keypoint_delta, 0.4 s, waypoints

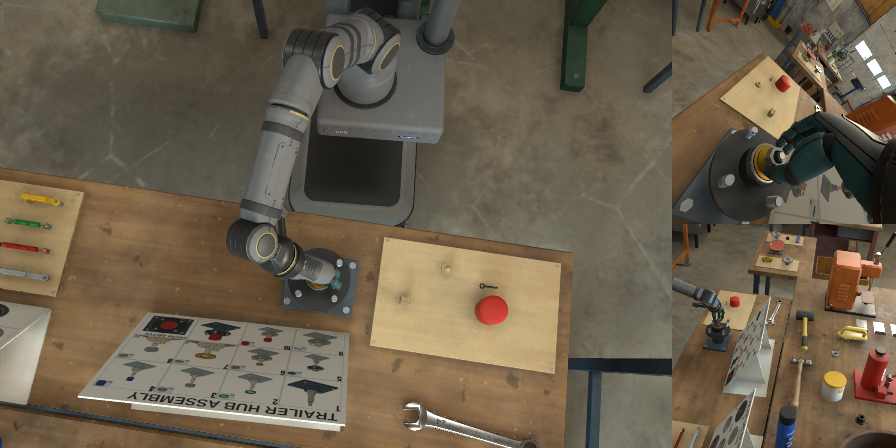R -22 1045 150, -1 100 0, 93 1 -36, 26, tips 13 20 105, 18 58 105, 3 58 106. Base. Camera 1172, 1 97 23, 100 -1 0

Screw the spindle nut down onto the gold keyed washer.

R500501500516500513486500488t500499500i500497500m500491500 B500500500
